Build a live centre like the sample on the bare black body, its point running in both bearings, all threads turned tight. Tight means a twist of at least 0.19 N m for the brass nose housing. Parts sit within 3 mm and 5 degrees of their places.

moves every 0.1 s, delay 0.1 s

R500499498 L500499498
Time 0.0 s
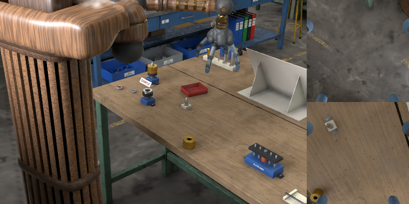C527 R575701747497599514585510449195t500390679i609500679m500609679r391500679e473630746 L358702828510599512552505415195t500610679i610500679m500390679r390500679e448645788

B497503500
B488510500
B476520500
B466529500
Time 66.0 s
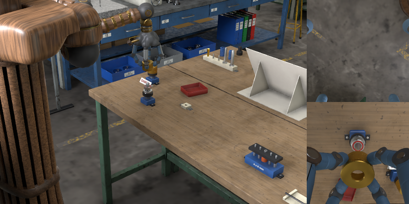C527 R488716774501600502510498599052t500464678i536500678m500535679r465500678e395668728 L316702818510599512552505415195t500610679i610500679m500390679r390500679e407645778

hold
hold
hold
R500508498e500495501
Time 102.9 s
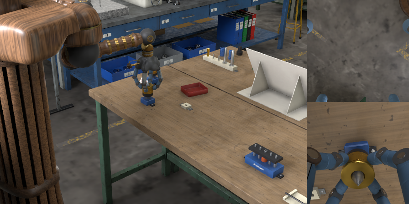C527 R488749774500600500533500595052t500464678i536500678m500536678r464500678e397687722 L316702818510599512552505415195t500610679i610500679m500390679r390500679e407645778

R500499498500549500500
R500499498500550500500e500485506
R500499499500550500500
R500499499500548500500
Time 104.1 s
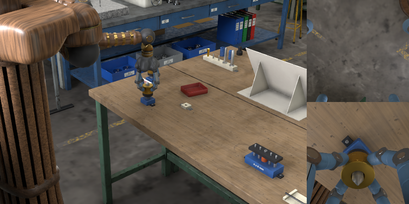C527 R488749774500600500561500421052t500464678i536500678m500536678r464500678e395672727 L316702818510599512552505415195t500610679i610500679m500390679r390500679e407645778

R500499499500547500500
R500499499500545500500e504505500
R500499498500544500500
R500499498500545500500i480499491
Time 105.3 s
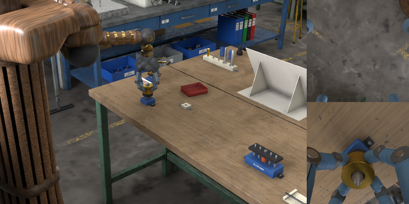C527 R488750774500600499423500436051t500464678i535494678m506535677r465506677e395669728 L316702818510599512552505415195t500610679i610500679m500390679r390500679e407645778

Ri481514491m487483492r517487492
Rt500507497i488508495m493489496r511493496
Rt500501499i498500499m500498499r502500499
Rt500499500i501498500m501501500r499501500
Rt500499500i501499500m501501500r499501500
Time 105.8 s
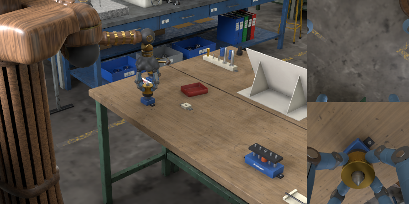C527 R488749774500600499423500436053t500463678i537495678m506536678r464505677e395669728 L316702818510599512552505415195t500610679i610500679m500390679r390500679e407645778

Rt500498500i501500500m500502500r498500500
Rt500498500i502500500m500502500r497500500
Rt500492500i508502500m498508500r492498500
Rt500492501i509504501m496509501r492497501
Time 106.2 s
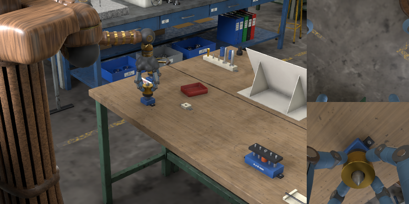C527 R488749774500600499422500437059t500461678i539494678m507539678r461505678e395669728 L316702818510599512552505415195t500610679i610500679m500390679r390500679e407645778

Ri507504501m495507501r493496501
Rt500497501i504503501r496497501
R501496498i502502500m498502500
R501487498t500499500m499501500e502503500
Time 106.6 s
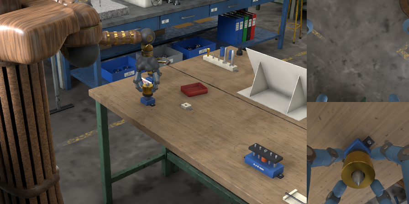C527 R488749774500600499422499437074t500453679i547499679m501547679r453501679e395669728 L316702818510599512552505415195t500610679i610500679m500390679r390500679e407645778

R500475498m499501500r499499500e502503500
R500462498e503496502
R500452497502499500500e501493502
R498448493505497499500e495497499
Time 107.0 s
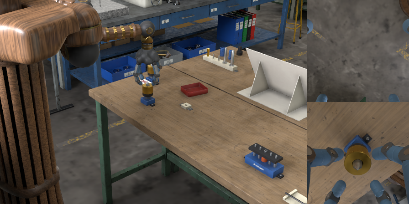C527 R488737774500600500422500437075t500452679i548499679m500548679r452500679e394668728 L316702818510599512552505415195t500610679i610500679m500390679r390500679e407645778

R496451489507494497500e489504495
R494460485510492495500e483505492
R494469482513490494500
R493478480513489493500
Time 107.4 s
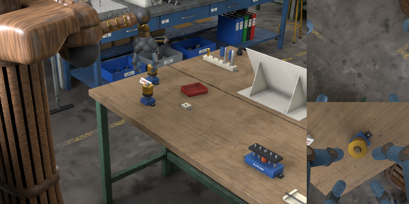C527 R486717770506599513429513431076t500452679i548499679m500548679r452500679e388669725 L316702818510599512552505415195t500610679i610500679m500390679r390500679e407645778

R493484480513490493500
R494489481513490492500
R494492481512490491500
R493494480511490491500
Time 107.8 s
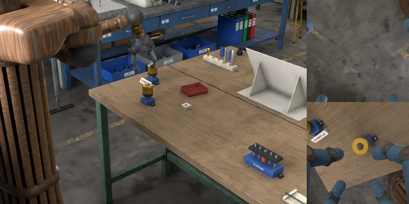C527 R483711763514593534444536426076t500452679i548499679m500548679r452500679e377672719 L316702818510599512552505415195t500610679i610500679m500390679r390500679e407645778

R493496479510490491500
R493499477506489491500
R493504478502489493500
R494508483500492495500
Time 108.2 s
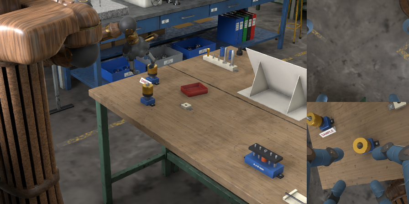C527 R480709754519586548462552423076t500452679i548499679m500548679r452500679e369681711 L316702818510599512552505415195t500610679i610500679m500390679r390500679e407645778

R497509489500495497500
R499505495
hold
hold
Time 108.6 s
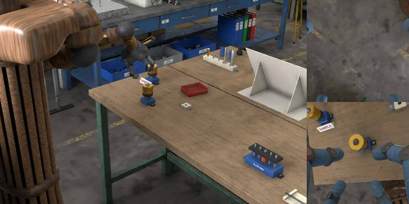C527 R479712751519585549469553421076t500452679i548499679m500548679r452500679e368686707 L316702818510599512552505415195t500610679i610500679m500390679r390500679e407645778

hold
hold
hold
hold
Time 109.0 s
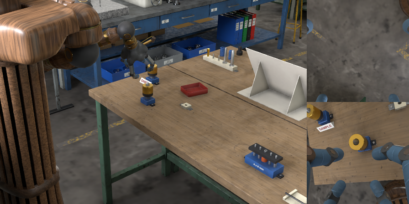C527 R479712751519585549469553421076t500452679i548499679m500548679r452500679e368686707 L316702818510599512552505415195t500610679i610500679m500390679r390500679e407645778

hold
hold
hold
R500500498
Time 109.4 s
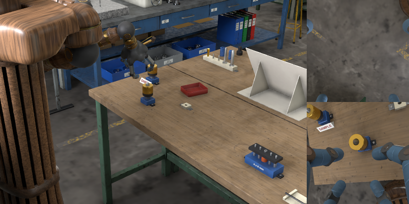C527 R479712751519585549469553421076t500452679i548499679m500548679r452500679e368686707 L316702818510599512552505415195t500610679i610500679m500390679r390500679e407645778

done
